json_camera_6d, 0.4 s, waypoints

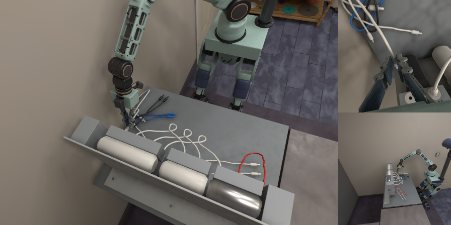R -180 48 908, -3 74 67, 90 31 -30, 13. Base. Camera 948, -14 -47 -87
{"arm": {"position": [-0.180, 0.048, 0.908], "rotation": [0.433, -0.599, 0.674, 0.901, 0.311, -0.302], "gripper": 0.013}, "base": [0.000, 0.000, 0.000]}

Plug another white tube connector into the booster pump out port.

{"arm": {"position": [-0.191, 0.050, 0.839], "rotation": [0.424, -0.594, 0.683, 0.905, 0.298, -0.303], "gripper": 0.000}, "base": [0.000, 0.000, 0.000]}
